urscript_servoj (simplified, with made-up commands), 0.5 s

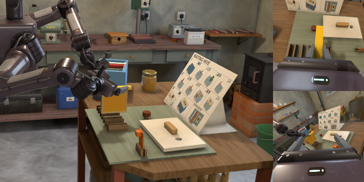R joints 116 134 -91 103 -65 59 -114, 323 -507 371, 76 63 -15, 56 -76 -34, 110. L joints 115 -6 -113 101 -65 -22 8, 501 -108 205, 66 -11 -75, -16 -99 0, 27. Torso joints 816. Base. Camera -218 -1780 792, 43 85 -31, 90 -43 5
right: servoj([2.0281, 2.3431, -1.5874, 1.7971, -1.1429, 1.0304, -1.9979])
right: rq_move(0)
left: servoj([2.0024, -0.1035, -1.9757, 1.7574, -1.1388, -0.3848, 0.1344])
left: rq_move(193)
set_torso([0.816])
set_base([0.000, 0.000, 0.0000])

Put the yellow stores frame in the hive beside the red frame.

right: servoj([2.0297, 2.3434, -1.5866, 1.7997, -1.1427, 1.0279, -1.9949])
left: servoj([2.1771, 0.0966, -1.8231, 1.8400, -1.2234, -0.2062, 0.0111])
left: rq_move(254)
set_base([0.000, 0.000, 0.0001])
